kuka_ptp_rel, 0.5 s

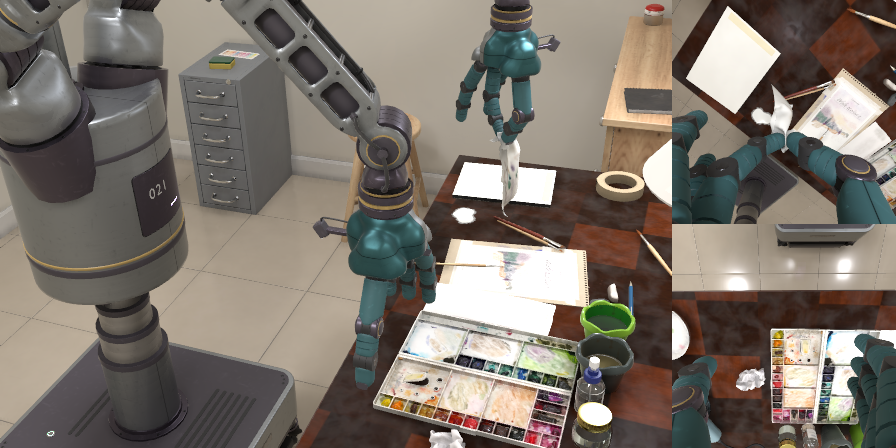R joints -1 53 -7 90 -24 38 -74, 744 -216 164, 0 0 -100, 0 100 0, 202, tips 0 -119 232, 37 117 234, 0 117 235, -37 117 234. L joints -4 55 -34 71 10 54 112, 807 410 251, 0 0 -100, 69 -73 0, 0, tips 0 18 232, 37 -124 232, 0 -10 235, -37 -124 232. Torso joints 207. Camera 1090 -1214 1017, -34 78 -52, 93 36 -5

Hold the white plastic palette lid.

L: PTP_REL {A1 -0.04, A2 0.01, A3 0.07, A4 1.22, A5 0.09, A6 -1.21, A7 -0.14}
